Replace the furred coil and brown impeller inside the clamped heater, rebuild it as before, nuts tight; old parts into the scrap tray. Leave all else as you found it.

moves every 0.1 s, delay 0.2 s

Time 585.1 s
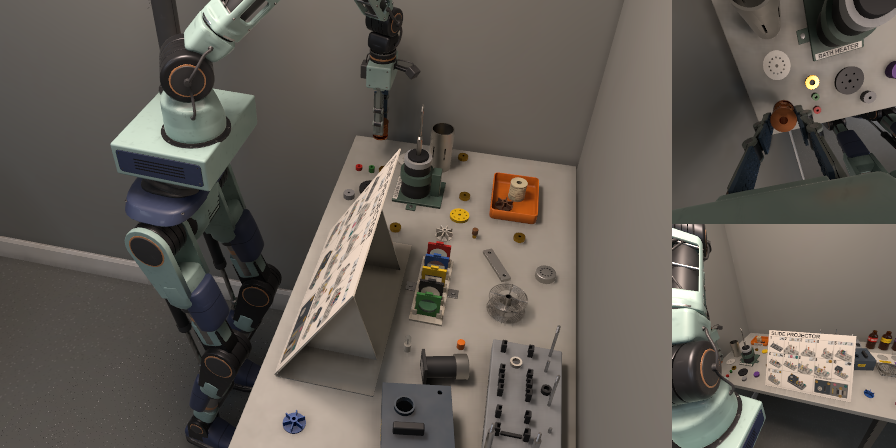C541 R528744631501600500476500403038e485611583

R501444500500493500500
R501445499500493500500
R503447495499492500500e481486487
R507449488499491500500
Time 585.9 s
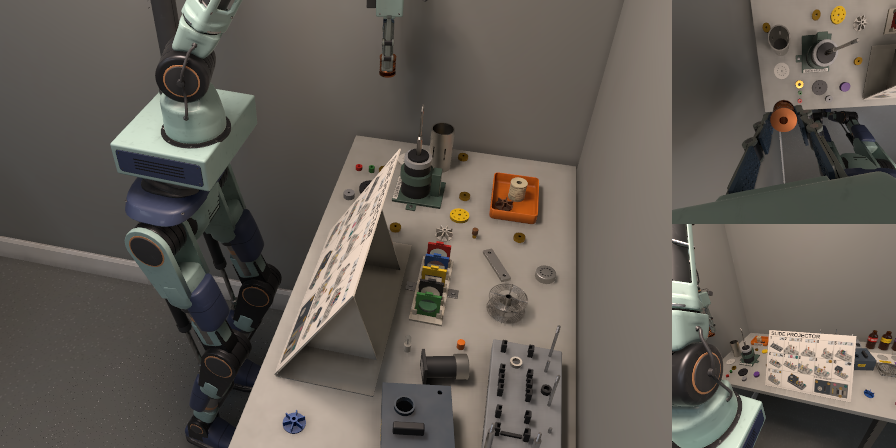C541 R531701625500600500496500400038e469598573

R526499451499492500500
R525501452499493499500
R520505463499494499500
R513508474500495500500
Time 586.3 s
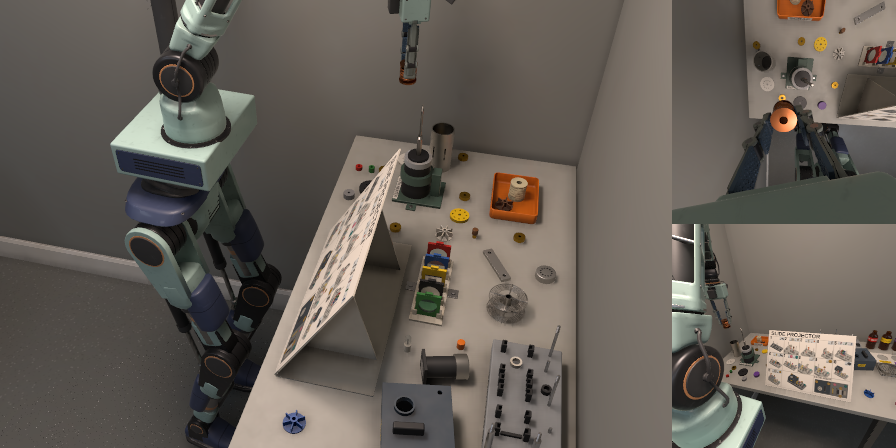C541 R543696602500600500511500401038e470599563

R507511487500496500500
R503511495
R500507499499499499500
hold
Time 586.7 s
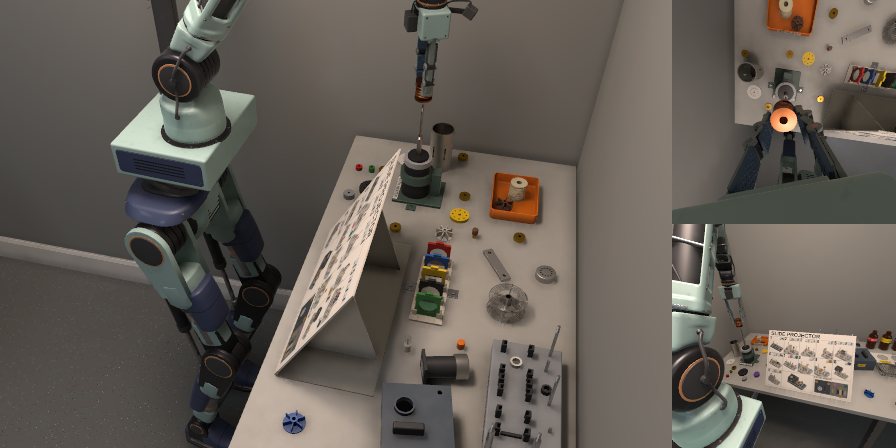C541 R548699592499600501517501402038e472600560

hold
R500500500
hold
R500503500
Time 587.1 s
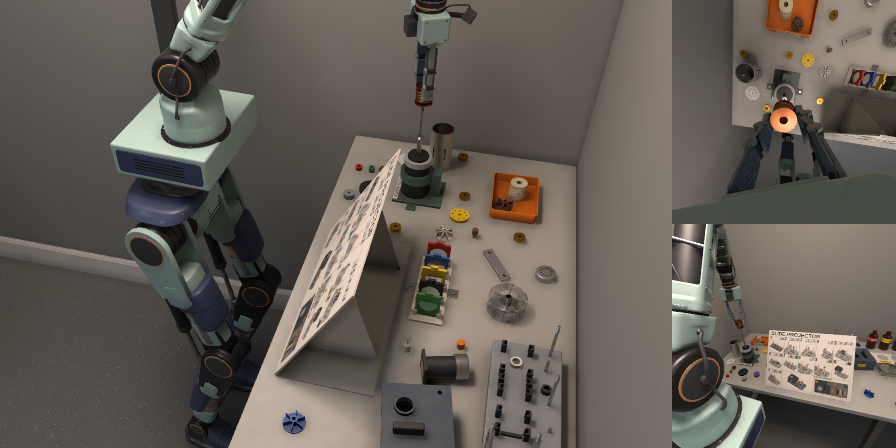C541 R548701592500600500518500402038e472601560

R499505500
R499508500
R500512499
R500520500
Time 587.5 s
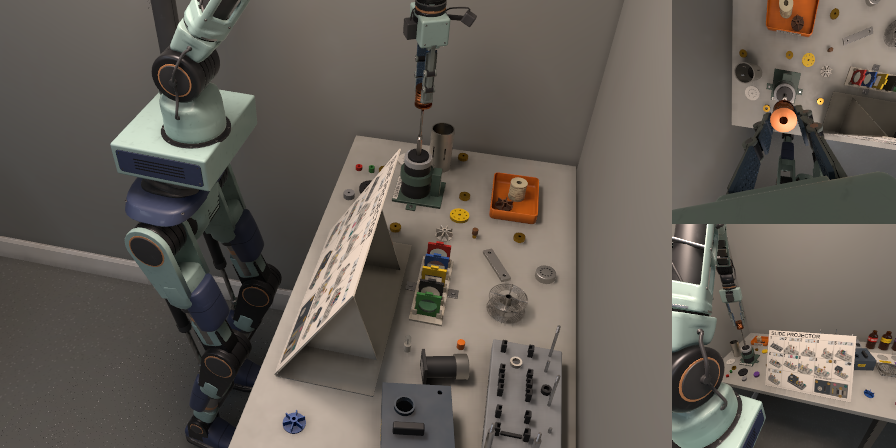C541 R548704592500600500518500402038e473601560

R500528500
R500531500
R500530500
R499525500
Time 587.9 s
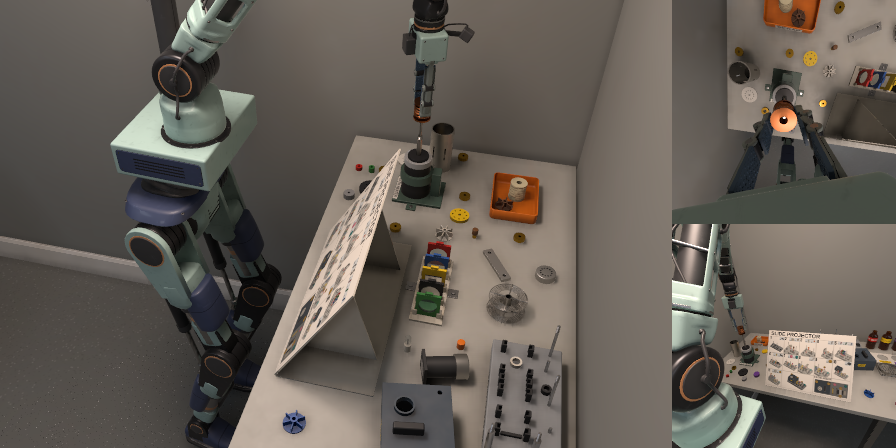C541 R548713592500600500518500402038e476603560

R500518501
R500511500
R500507500
R499507500
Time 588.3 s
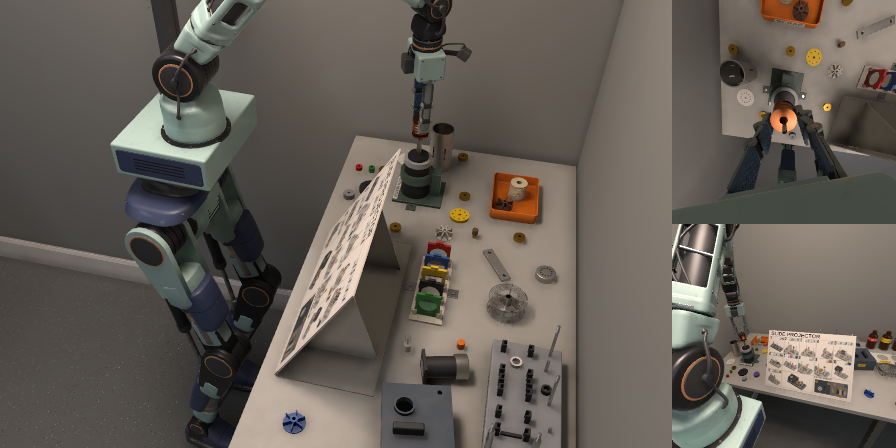C541 R548723592500600500518500402038e481607560

R499509500
hold
hold
R498505499
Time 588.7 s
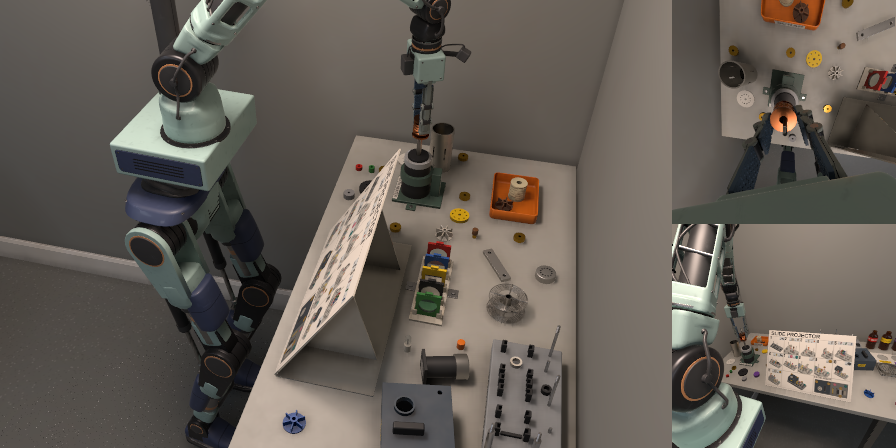C541 R548723592502600500518499402038e481607560

R498502499e502502495
hold
hold
R499500500
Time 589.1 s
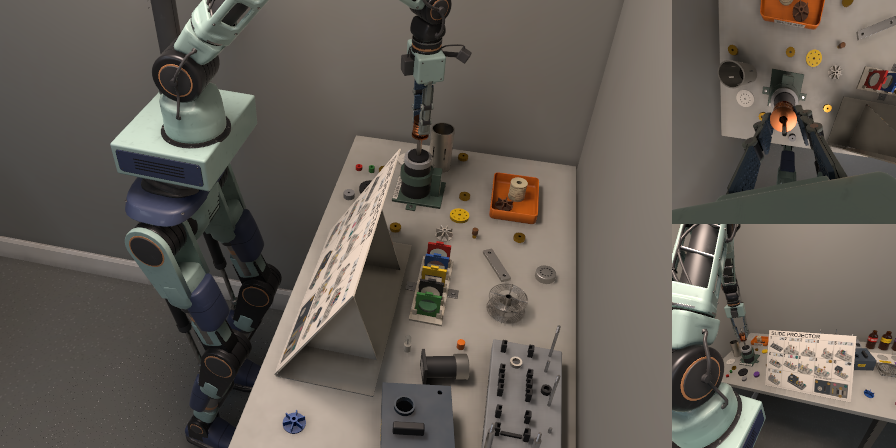C541 R548724592501600500518499402038e481607559

R500499500
hold
R501499500
R501500501
R500500501
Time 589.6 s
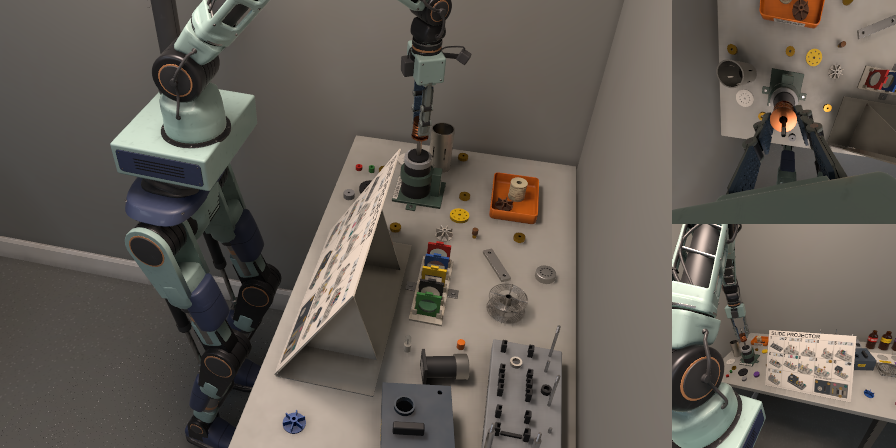C541 R548724592500600500518500402038e482607559

R499499501
R499499501
R499500501
R498500500
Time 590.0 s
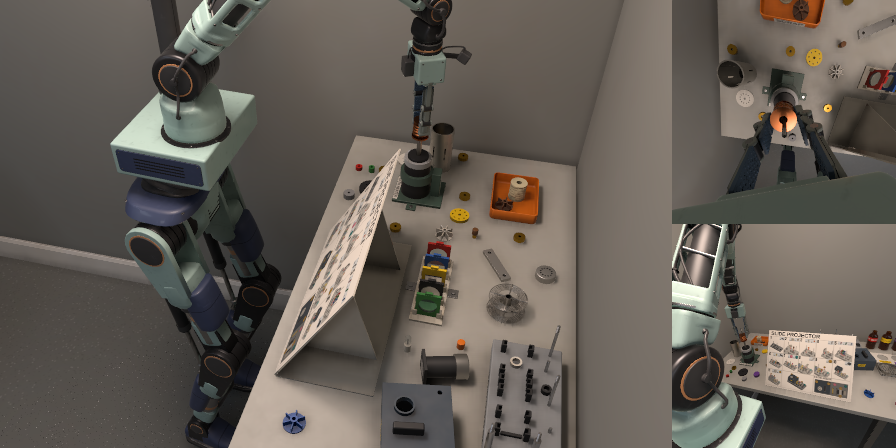C541 R548724592500600500518500402038e482607559

R499500500
R500501500
R500502500
R500503500
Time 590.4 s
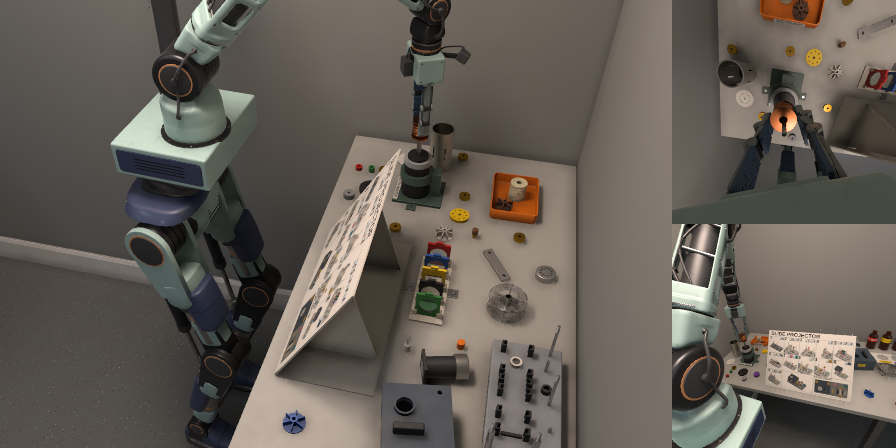C541 R548724592501600500518499402038e482607559

R500502500
R500502500
hold
hold
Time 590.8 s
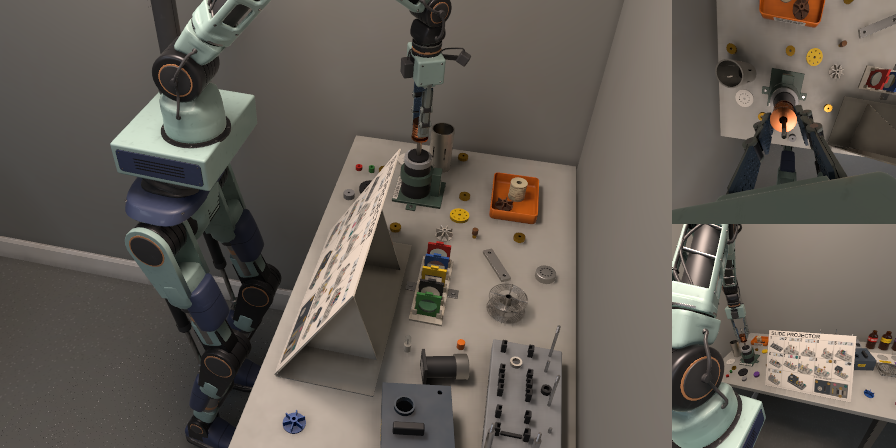C541 R548725592500600500518500402038e482608559

hold
R500506500
R500514500
R500525500
R500535500
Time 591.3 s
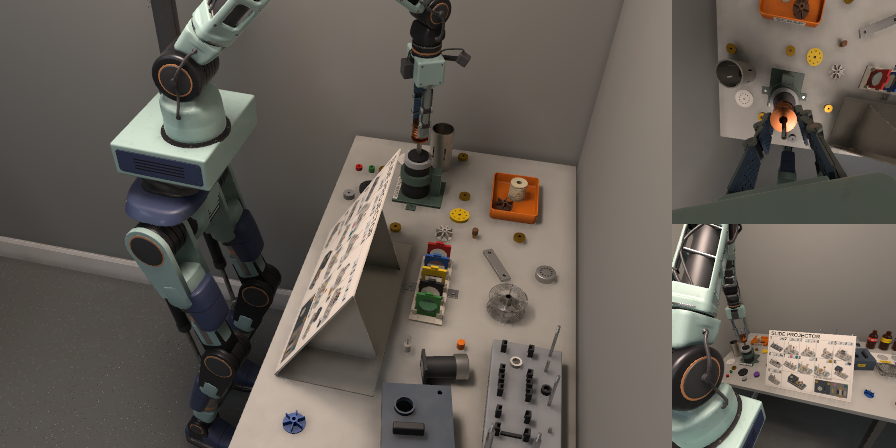C541 R548726592501600500518500402038e482608559

R500525501
R499510501
R500505501
R500505501
